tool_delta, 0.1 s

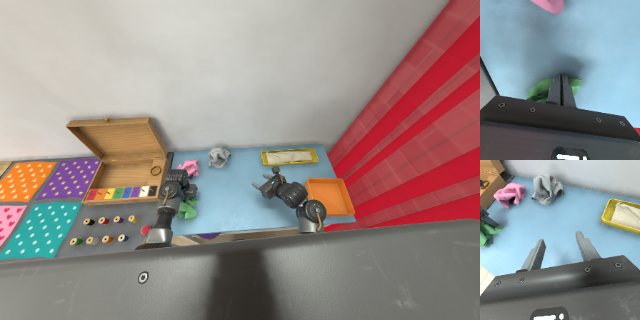R 95 690 332, -48 65 59, 77 0 64, 60. L -268 824 293, 0 100 -9, 100 -1 -10, 3. Base. Head -5 57. Camera 838, 0 84 54, 100 0 0

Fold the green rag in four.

R500500500 L502502484500506501498 B500500500 E501500
